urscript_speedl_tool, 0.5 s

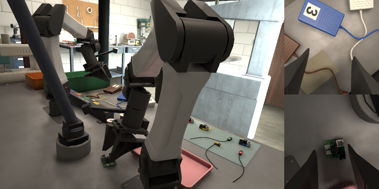R -71 332 470, -23 96 -14, -45 2 89, 55. L -158 245 1003, 45 89 2, -2 3 -100, 75. Camera 367, 2 31 95, 100 -8 0

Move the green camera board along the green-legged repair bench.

speedl(in_tool([-0.007, 0.007, 0.047, -0.02, 0.01, 0.02]), a=5) # right
rq_move(68) # right
speedl(in_tool([0.000, 0.000, 0.000, 0.00, 0.00, 0.00]), a=5) # left
rq_move(0) # left
